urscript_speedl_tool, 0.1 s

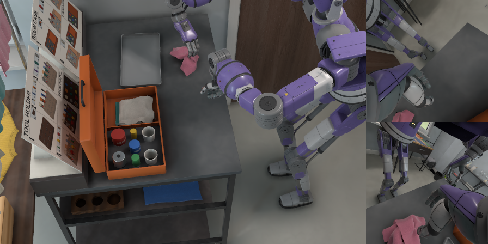R 6 1609 1555, 0 100 0, 53 0 -85, 60, tips 15 9 124, 21 84 125, 4 84 125, -12 85 121. L 70 1580 1276, -63 76 13, -77 -63 -9, 20, tips 15 -29 124, 21 -65 125, 4 -65 125, -12 -65 122. Base. Camera 2507, -1 81 58, 100 2 0

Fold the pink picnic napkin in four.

speedl(in_tool([-0.006, -0.033, 0.025, 0.16, -0.30, 0.40]), a=5) # right
rq_move(91) # right
set_thumb([0.000, 0.000, 0.000]) # right
set_index([0.000, 0.000, 0.000]) # right
set_middle([0.000, 0.000, 0.000]) # right
set_ring([0.000, 0.000, 0.000]) # right
speedl(in_tool([0.000, 0.000, 0.000, 0.00, 0.00, 0.00]), a=5) # left
rq_move(200) # left
set_thumb([0.000, 0.000, 0.000]) # left
set_index([0.000, 0.000, 0.000]) # left
set_middle([0.000, 0.000, 0.000]) # left
set_ring([0.000, 0.000, 0.000]) # left
set_base([0.000, 0.000, 0.00])
